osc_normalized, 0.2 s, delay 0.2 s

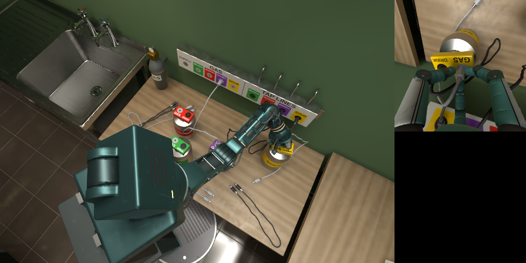R 637 3 240, 22 -12 -97, -7 99 -14, 20, tips 0 -19 151, 16 10 150, -14 8 150. Base. Camera 105 -143 1293, 20 35 -91, 84 -54 -2

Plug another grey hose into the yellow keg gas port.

[-0.012, 0.003, 0.070, 0.000, 0.000, 0.000, 0.40, 0.000, 0.007, -0.006, -0.015, -0.008, 0.003, -0.012, 0.010, 0.005, 0.000, 0.000, 0.000]
